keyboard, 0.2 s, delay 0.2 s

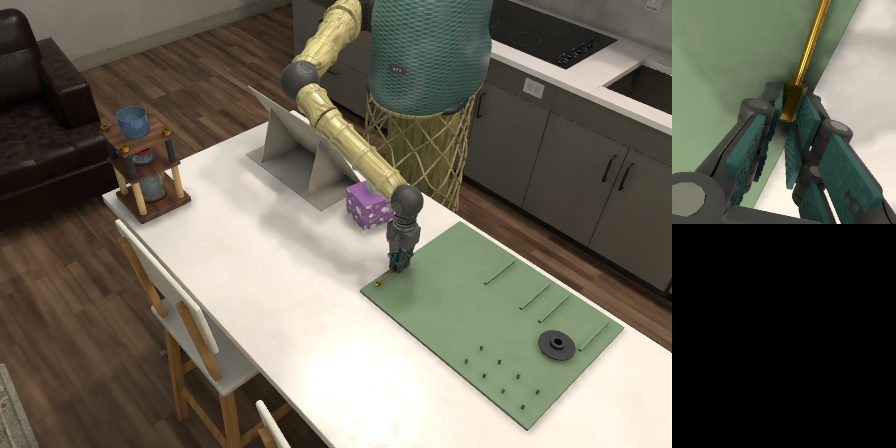R 193 1222 1173, 0 100 0, -75 0 67, 14. Base. Camera 1250, 0 67 74, 100 -1 0

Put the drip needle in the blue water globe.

> a12 r26 w6 i1 e4 l2 x14
